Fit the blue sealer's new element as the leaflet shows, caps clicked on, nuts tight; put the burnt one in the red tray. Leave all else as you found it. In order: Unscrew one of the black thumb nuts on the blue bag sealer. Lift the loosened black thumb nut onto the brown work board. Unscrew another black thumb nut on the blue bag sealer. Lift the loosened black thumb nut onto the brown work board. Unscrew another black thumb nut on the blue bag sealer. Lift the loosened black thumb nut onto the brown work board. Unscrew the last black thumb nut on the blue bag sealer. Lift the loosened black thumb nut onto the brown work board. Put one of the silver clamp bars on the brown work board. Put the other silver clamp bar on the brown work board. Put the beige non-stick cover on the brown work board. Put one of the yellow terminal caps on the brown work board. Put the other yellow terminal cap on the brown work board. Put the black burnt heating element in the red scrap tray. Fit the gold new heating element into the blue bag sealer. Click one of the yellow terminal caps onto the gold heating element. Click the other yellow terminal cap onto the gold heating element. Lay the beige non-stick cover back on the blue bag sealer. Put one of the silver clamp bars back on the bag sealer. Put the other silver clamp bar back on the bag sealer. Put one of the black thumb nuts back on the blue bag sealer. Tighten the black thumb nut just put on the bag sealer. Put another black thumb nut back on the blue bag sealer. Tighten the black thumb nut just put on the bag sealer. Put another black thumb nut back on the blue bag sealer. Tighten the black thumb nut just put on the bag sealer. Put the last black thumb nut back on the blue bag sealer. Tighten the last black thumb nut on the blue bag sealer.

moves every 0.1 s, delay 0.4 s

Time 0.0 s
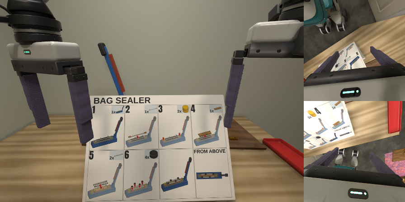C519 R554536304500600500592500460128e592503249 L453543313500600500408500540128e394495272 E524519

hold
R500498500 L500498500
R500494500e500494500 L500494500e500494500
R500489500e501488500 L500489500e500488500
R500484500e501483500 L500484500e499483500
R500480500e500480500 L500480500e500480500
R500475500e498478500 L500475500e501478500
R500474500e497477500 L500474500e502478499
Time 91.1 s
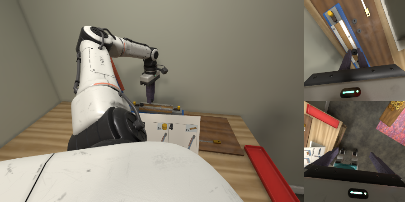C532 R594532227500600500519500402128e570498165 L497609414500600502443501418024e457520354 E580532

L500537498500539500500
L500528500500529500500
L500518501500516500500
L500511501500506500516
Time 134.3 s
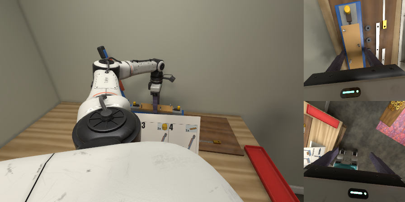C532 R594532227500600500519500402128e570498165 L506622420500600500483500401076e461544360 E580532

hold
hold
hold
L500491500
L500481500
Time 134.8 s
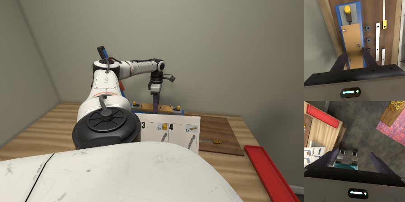C532 R594532227500600500519500402128e570498165 L506622420500600500483500401059e461544360 E580532

L499476500
L502475499
L512475495
L524478489
L539488482
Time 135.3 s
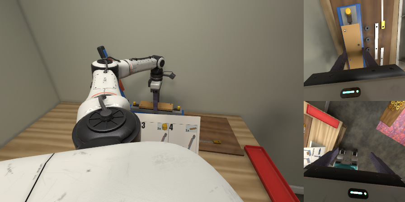C532 R594532227500600500519500402128e570498165 L506617420500600500483500401059e461544360 E580532

L550498478
L556503475
L557504475
L557504475
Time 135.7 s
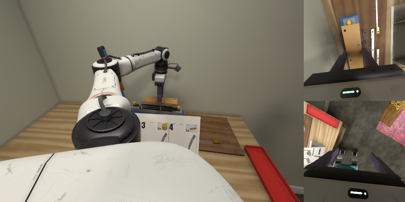C532 R594532227500600500519500402128e570498165 L514607416501600500483500401059e462544360 E580532

L556504475
Re500500500 L555508475e540499500
L554514476
L548523479
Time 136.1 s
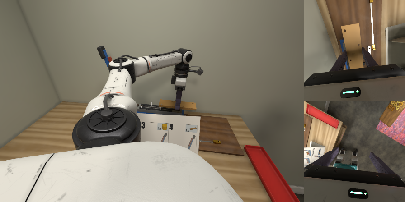C532 R594532227500600500519500402128e570498165 L538608406500600500483500401059e474544363 E580532

L539534482
L528541488
L519544492
L510541496
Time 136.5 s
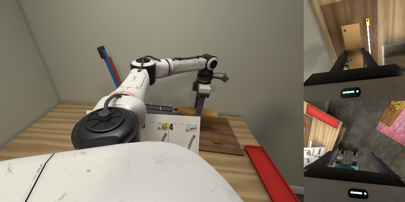C532 R594532227500600500519500402128e570498165 L563613395500600500483500401059e492544363 E580532

L504534499
L501523500
L501513500500501500517
L500505500
